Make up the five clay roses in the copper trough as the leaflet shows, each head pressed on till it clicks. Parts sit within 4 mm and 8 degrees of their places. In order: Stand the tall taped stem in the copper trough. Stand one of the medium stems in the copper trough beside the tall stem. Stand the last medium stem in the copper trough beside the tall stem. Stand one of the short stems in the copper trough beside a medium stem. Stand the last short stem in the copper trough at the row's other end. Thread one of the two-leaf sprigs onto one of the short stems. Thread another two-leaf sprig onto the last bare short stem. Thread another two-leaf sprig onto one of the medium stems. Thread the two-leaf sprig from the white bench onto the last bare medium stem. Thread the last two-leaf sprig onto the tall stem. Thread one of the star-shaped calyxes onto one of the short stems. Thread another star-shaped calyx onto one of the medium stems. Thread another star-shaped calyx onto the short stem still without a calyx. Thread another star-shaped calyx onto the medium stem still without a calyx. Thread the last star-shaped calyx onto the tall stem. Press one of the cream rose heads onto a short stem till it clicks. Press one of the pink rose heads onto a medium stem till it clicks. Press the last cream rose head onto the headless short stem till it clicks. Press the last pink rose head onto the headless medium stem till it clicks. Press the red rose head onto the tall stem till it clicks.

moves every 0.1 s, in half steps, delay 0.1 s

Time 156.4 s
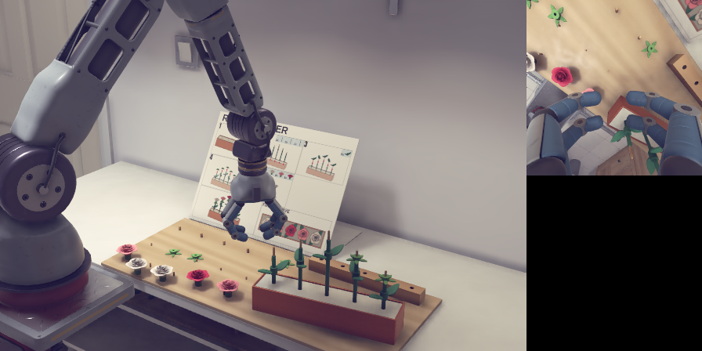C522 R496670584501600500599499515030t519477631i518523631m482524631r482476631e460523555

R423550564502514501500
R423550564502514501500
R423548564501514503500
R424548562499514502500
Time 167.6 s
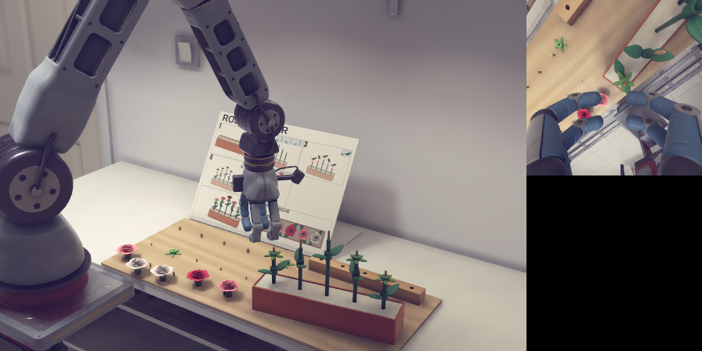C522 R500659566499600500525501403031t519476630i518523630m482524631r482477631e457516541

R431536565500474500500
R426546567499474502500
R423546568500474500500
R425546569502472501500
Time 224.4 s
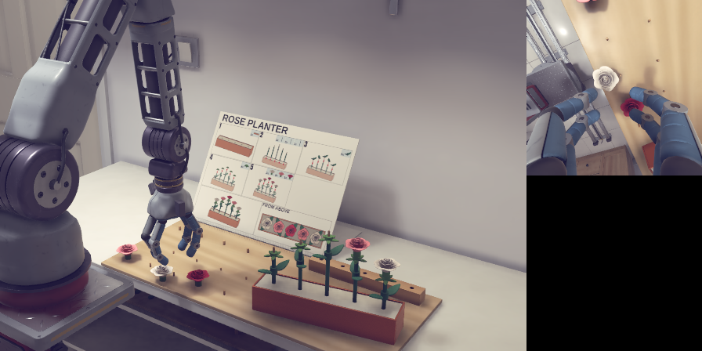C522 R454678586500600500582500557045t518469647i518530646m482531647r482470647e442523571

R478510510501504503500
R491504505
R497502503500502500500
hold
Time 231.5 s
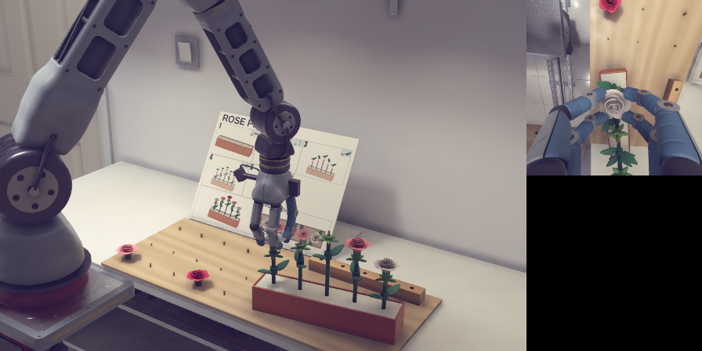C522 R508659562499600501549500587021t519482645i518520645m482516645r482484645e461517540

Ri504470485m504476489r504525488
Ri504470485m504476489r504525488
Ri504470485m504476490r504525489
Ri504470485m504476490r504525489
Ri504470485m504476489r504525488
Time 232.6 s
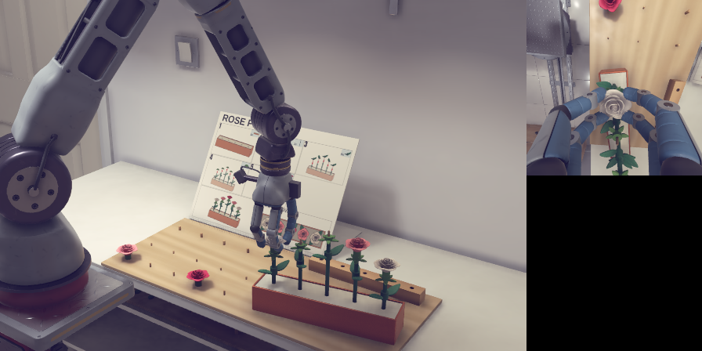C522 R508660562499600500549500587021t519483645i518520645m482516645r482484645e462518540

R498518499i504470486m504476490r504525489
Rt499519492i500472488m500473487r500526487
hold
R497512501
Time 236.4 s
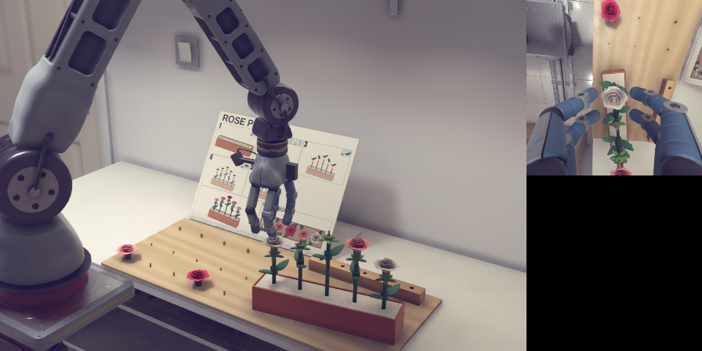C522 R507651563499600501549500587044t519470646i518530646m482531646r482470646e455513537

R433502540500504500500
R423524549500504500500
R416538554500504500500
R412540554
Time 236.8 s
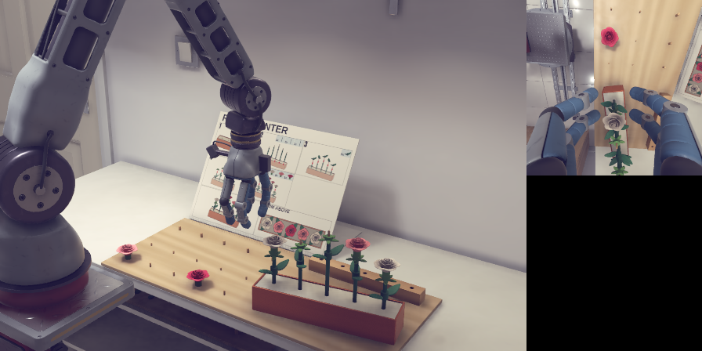C522 R494650571499600500550500586044t519470646i518530646m482531646r482470646e447511540

R410540553500504500500
R412540554502504501500
R412540554502504501500
R412540554502504501500
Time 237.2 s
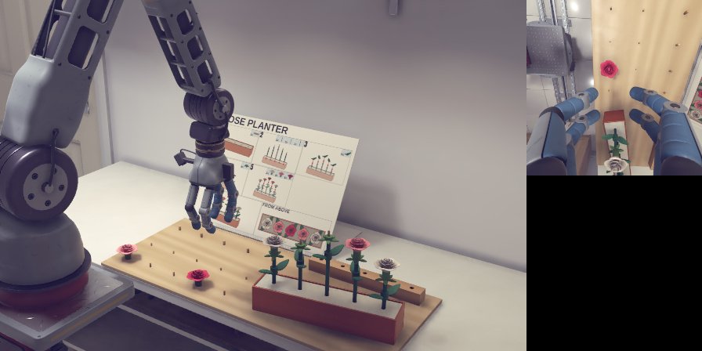C522 R474659583500600500553500585044t519470646i518530646m482531646r482470646e443512550

R412540554500504500500
R413540555502504501500
R411542556502504501500
R410540553
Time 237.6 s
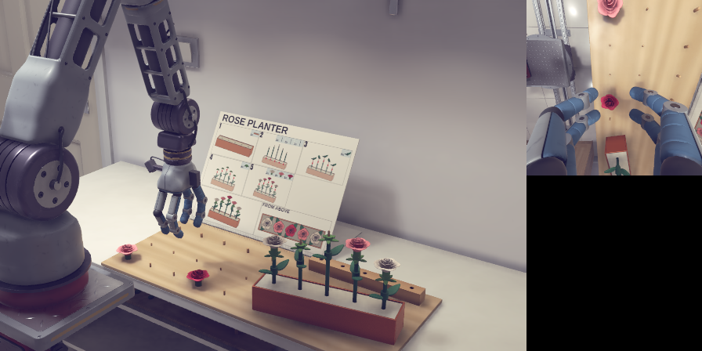C522 R458666593500600500555500584044t519470646i518530646m482531646r482470646e438516562

R412540554500504500500
R412540552
R413540555502504501500
R417538552502504501500
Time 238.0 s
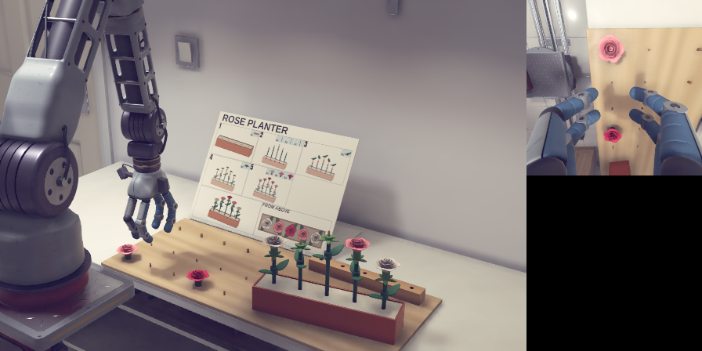C522 R438676606501600500557500582044t519470646i518530646m482531646r482470646e429522576

R430532543
R446524532
R467514520
R481508513502502501500
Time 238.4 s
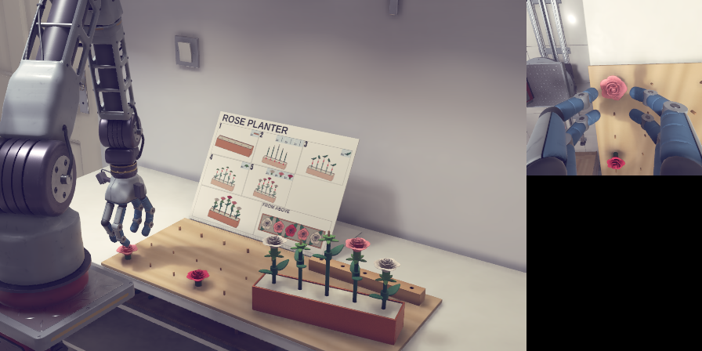C522 R426681613501600500558500581044t519470646i518530646m482531646r482470646e420528585

hold
R497502501
hold
hold
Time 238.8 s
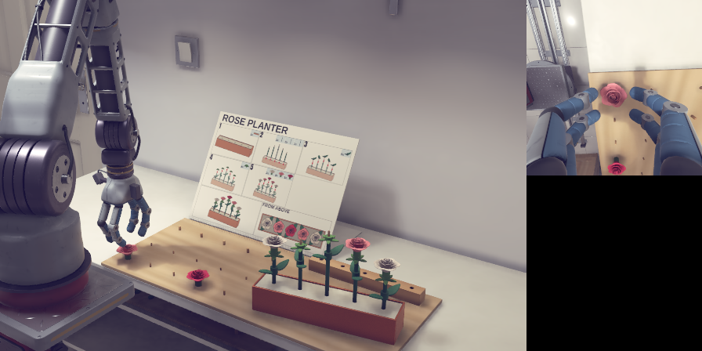C522 R423682615500600501559499581044t519470646i518530646m482531646r482470646e418529587

hold
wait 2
R500508500
R501516498497498501500
R503526499
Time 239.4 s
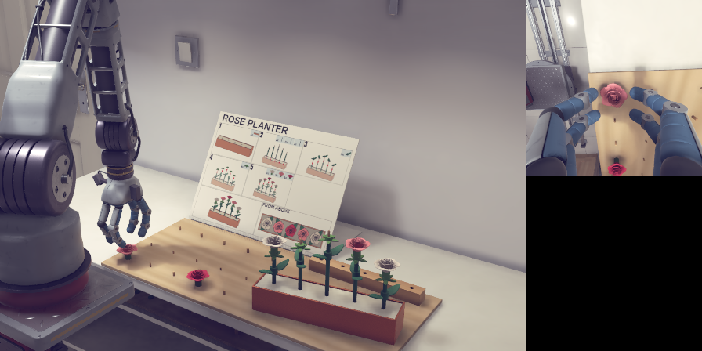C522 R423683615500600501559499581044t519470646i518530646m482531646r482470646e418529587

R503530499
R500530500
R500524500t500501500i500499500m500499500r500501500
R500516500t500505500i500495500m500495500r500504500
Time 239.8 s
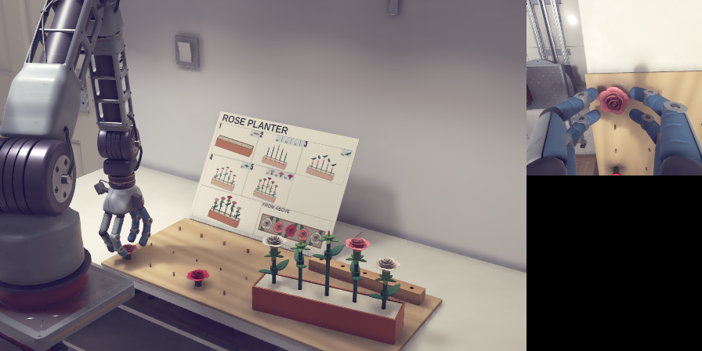C522 R424689615500600500558500581044t519470646i518530646m482531646r482470646e419534591

R500508500
Rt500505500i500496500m500496500r500504500
Rt500504500i500496500m500496500r500504500
Rt500504500i500496500m500496500
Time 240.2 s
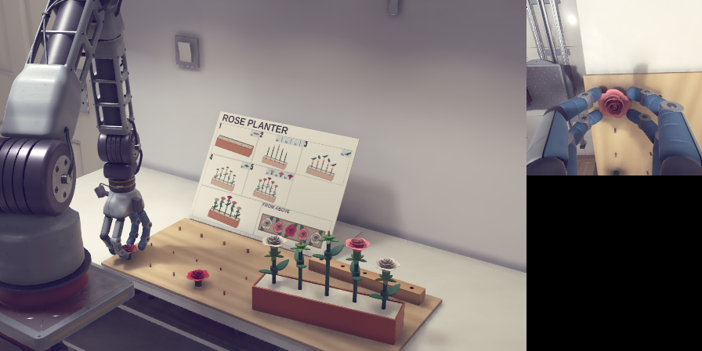C522 R424691615500600500558500581033t519476646i518525646m482526646r482475646e419535593

Rt500504500i500496500m500496500r500504500
Rt500504500i500496500m500496500
Rt500499500i500496500m500501500r500504500
Rt500499500i500501500m500501500
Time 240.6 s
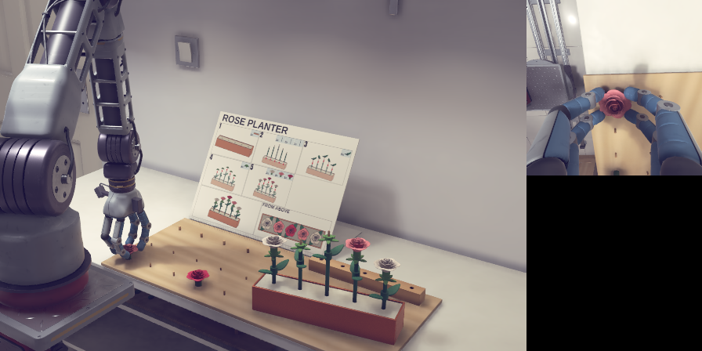C522 R423691614500600500558500581026t519479647i518522646m482523647r482478646e419535593

Rt500509497i500489496m500488496r500510497
R500498500t500518494i500477491m500475491r500522492
R500486500t500517493i500476490m500476490r500523490
R502470501t499513494i500479491m500480492r500521491
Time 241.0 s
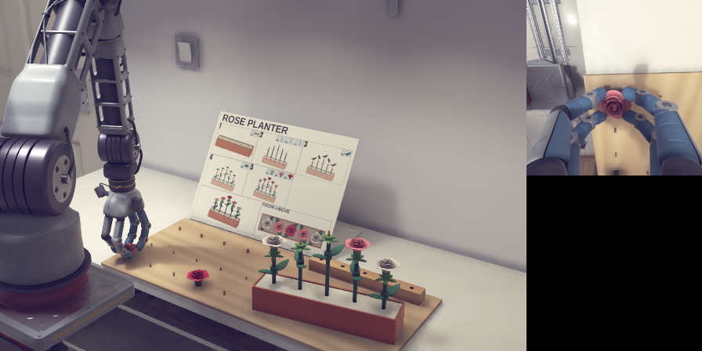C522 R423690614500600500559500581019t519483646i518518645m482519645r482481646e419535593

R506448496t499513495i500480492
R516436490
R539440478500498500500
R560454466498496499500
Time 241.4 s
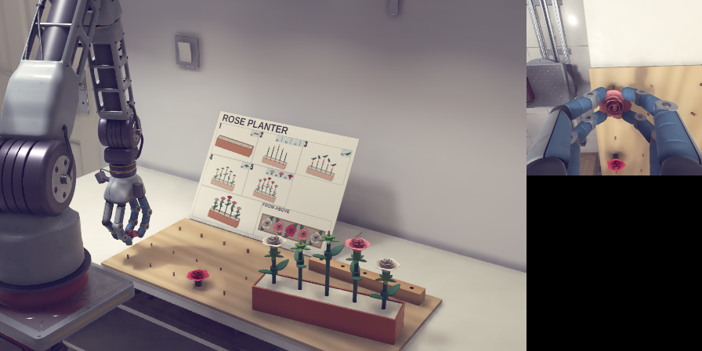C522 R425681614500600500559500581019t519483646i518518645m482518645r482481645e419528586

R579462452498496499500
R588464448498496499500
R593466446498494499500m500481493
R593466446499494497500t499515494i500477490m500478491r500524490
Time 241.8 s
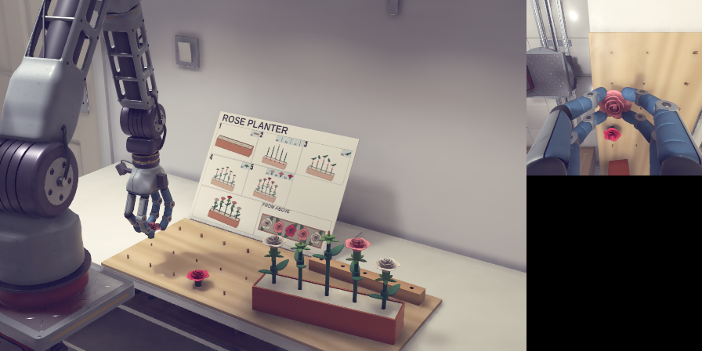C522 R440672605500600499556500583019t519483646i518518645m482518645r482481645e428521575

R593466446499494497500t499517492i500474488m500475489r500526488
R592466447t499519491i500471486m500472487r500529486
R592466447499496497500
R591466445499496497500
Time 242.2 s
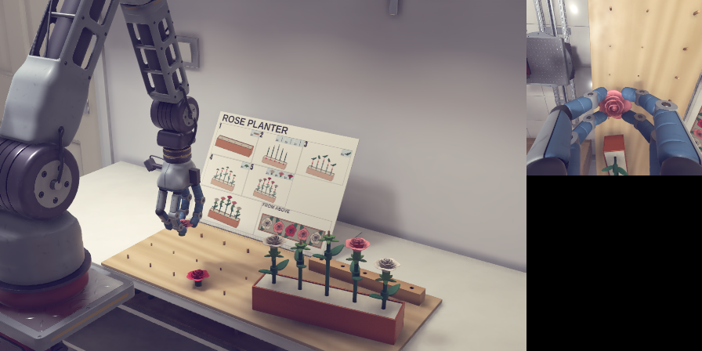C522 R461665593501600499553500585018t519484645i518518645m482518645r482482645e437516562

R593464446499494497500
R593466446498494499500
R593466446498494499500
R592466447499496497500
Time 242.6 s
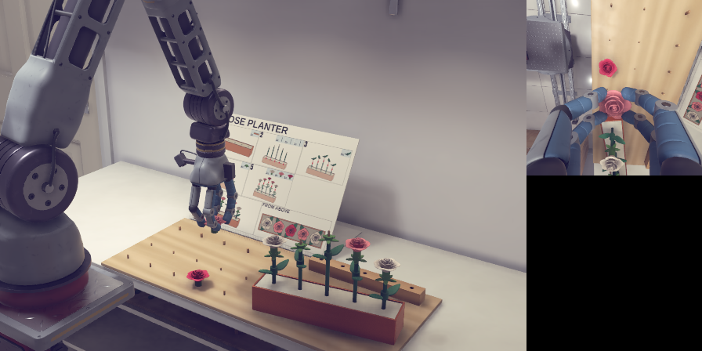C522 R479658581501600499549500587018t520484645i518517645m482518645r482482645e443512551

R592464447499496497500
R592464447499496497500
R593466446499494497500
R591468445
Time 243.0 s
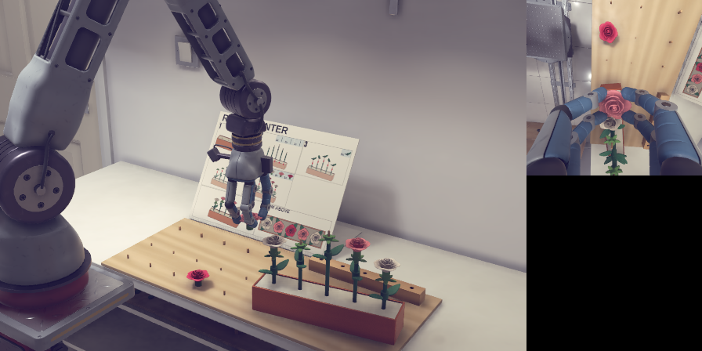C522 R498650570502600499547500588018t520484645i518517645m482518645r482482645e448511542

R591470445498496499500
R587470449498496499500t499516493i501475489m501476490r501526488
R574474459499496497500t499518492i501473487m501474488r501528487
R554482468499496497500t499516493i501476489m501477490r501525489
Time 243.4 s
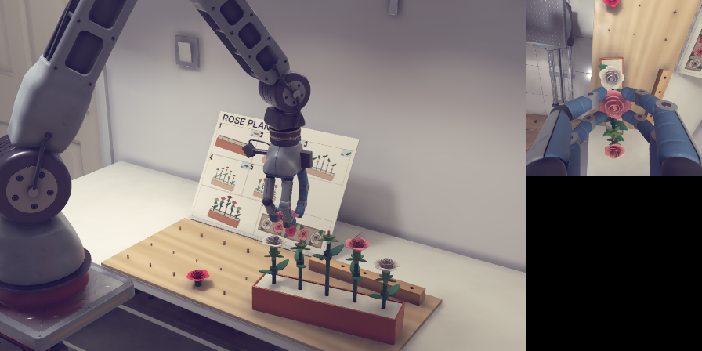C522 R516644559503600499544499590018t520484645i518518645m482518645r482482645e454512535

R536490479t498513495i501481492m501482493r501520492
R521492488i501481492m501482493r501520491
R510496493i501480492m501481493r501520491
Ri501480492m501481493r501520492
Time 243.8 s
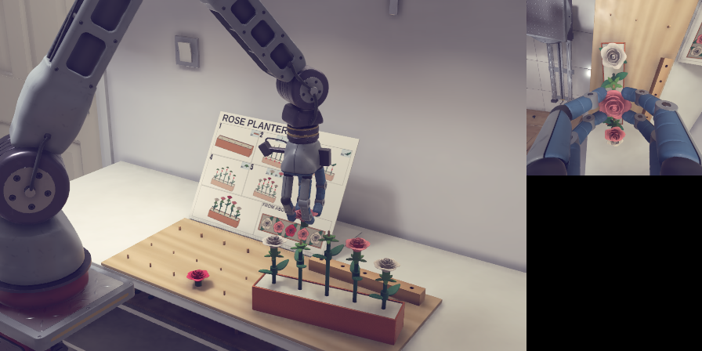C522 R523642555503600499542499591018t519483646i518518645m482518645r482481645e457513533

hold
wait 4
R497504501
R494510504
R491518505499500502500
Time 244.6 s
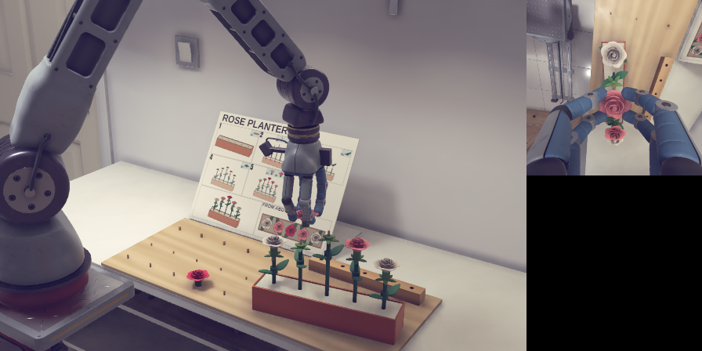C522 R523642555504600499542499591019t519483646i518518645m482519645r482481645e457513532

R491522505
R492524503
R495522502501500503500
R497518501
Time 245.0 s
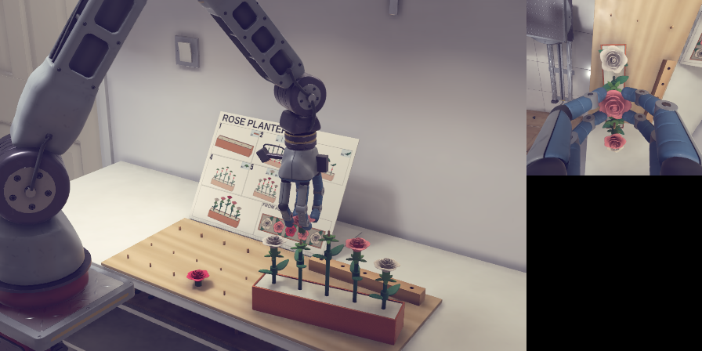C522 R521646556503600499542500591019t519483646i518518645m482519645r482481645e458515534

R500512500500500500500
R500510500i501480492m501481492r501520491
R503512499i501480492m501481492r501520491
R501512498i501480492m501481493r501520492
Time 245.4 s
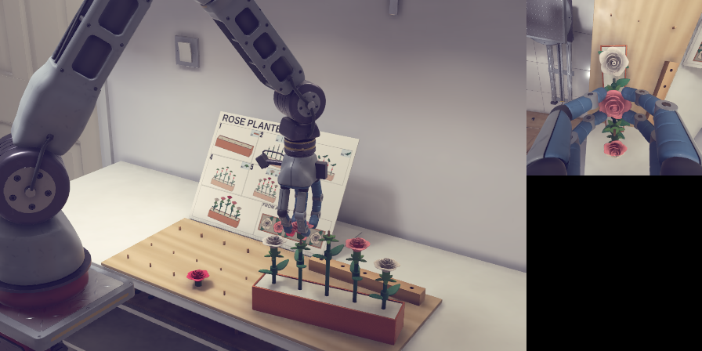C522 R521649556502600499542500591019t519483646i518518645m482519645r482481645e460516535

R500512500i501480492m501481493r501520492
R499512502i501480492m501481493r501520492
R500510500i501480492m501481493r501520492
Ri501480492m501481493r501520492
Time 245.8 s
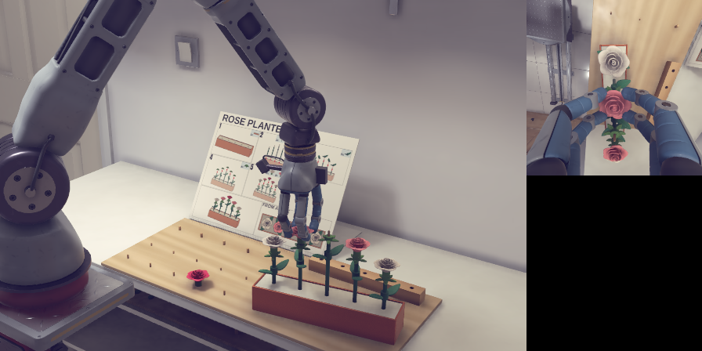C522 R521651556502600499542500591019t519483646i518518646m482519646r482482645e462517535

R500502500i501480492m501481493r501520492
Ri501480492m501481493r501520492
Rt499514494i501479491m501479492r501522491
Rt499516493i501476489m501476490r501525489
Rt499519492i501473487m501473488r501528487
Rt499520491i501471486m501472487r501529486
R500504500t499519491i501472486m501472487r501529486
R500508500i501471486m501472487r501528486
R500514500i501471486m501472487r501528486
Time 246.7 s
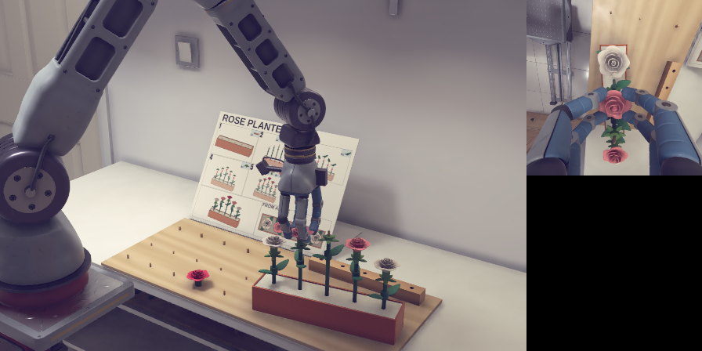C522 R521652556502600499542500591018t519484645i518518645m482518645r482482645e462517535

R500518500i501471486m501472487r501528486
R498518499i501471487m501472487r501528487
R498518499
R498518499
